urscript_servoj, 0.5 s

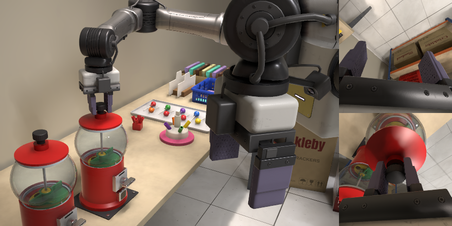R joints 96 42 -99 105 -87 84 143, 518 -193 287, 0 0 -100, -99 -14 0, 30. L joints -22 119 28 113 115 -82 34, 423 398 426, 0 0 -100, 0 100 0, 94. Torso joints 364. Base. Camera 628 731 649, -29 -88 -38, -95 30 4
servoj([1.6835, 0.7364, -1.7293, 1.8242, -1.5135, 1.4739, 2.5041]) # right
rq_move(173) # right
servoj([-0.3891, 2.0697, 0.4868, 1.9802, 2.0124, -1.4351, 0.5954]) # left
rq_move(0) # left
set_torso([0.364])
set_base([0.000, 0.000, 0.0000])

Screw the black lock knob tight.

servoj([1.6826, 0.7375, -1.7302, 1.8254, -1.5149, 1.4725, 2.5204]) # right
rq_move(92) # right
set_base([0.000, 0.000, -0.0004])
